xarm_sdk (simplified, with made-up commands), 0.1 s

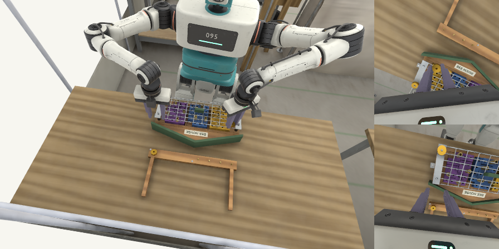R 452 -155 142, -1 0 -100, -13 99 0, 46. L 411 166 149, 1 0 -100, 64 -76 0, 26. Base. Camera 882 58 878, -49 -9 -87, -24 97 4
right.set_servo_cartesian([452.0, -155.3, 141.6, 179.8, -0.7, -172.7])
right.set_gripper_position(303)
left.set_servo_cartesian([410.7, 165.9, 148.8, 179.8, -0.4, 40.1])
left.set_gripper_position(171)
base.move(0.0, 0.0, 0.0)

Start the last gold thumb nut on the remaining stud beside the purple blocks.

right.set_servo_cartesian([481.8, -150.1, 140.5, 179.7, -0.2, -151.3])
left.set_servo_cartesian([390.7, 188.0, 148.4, 179.9, -0.2, 61.1])
left.set_gripper_position(2)
base.move(0.2, 0.1, 0.0)
